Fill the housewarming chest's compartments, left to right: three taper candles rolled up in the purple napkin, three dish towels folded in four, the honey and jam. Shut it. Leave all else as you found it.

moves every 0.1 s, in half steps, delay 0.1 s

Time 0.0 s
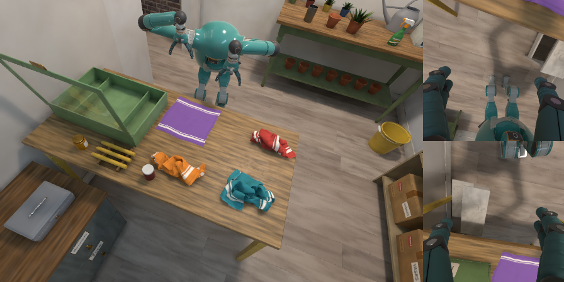C554 R469714577500600499599500489126t500425646i512574647m488574647e410685610 L548722528500600500401500511126t500575645i512426647m488426647e612681562

hold
R500496500 L500496500
R500488500e501500492 L499486502e500502496
R501476503e501494487 L499474502e498498493
R501466503e502484490 L502466501e498486495
R500458500e504478489 L500458500e494478498
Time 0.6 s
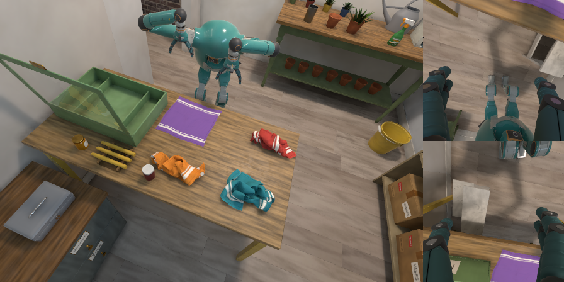C554 R469710578499600499599500489126t500425646i512574647m488574647e410685609 L548718528500600500401500511126t500575645i512426647m488426647e612681561

R500452500e505474487 L500452500498500499500e492476499
R500454500e505472491 L500454500e494472500
R500458500e504470495 L500458500e495470502
R500464500498500499500e502468501 L500462500e495470502
R500462500e500464504 L500462500e497468503
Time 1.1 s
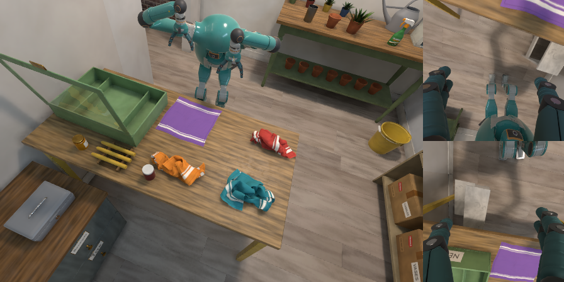C554 R469698578499600499599500489126t500425646i512574647m488574647e411677606 L548706529500600499401500511126t500575645i512426647m488426647e610674561

R500460500e502460505 L500458500e497466503
R500456500e503458503 L500456500e495466502
R500456500e503456503 L500456500e495464502
R500456500e502454505 L500456500e496460505
R500454500e504452506 L500454500e496458505
